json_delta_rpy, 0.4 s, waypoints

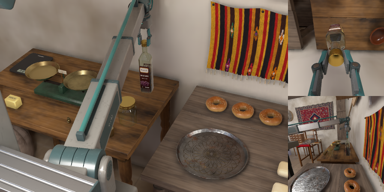R 950 235 288, 0 0 -100, -6 100 0, 31. Camera -529 -526 1202, 71 37 -60, 43 -90 -5

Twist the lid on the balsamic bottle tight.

{"arm": {"position": {"x": 0.0, "y": 0.0, "z": -8.0}, "rotation": {"roll": 0.0, "pitch": 0.0, "yaw": -2.6}, "grip": 0.00}}
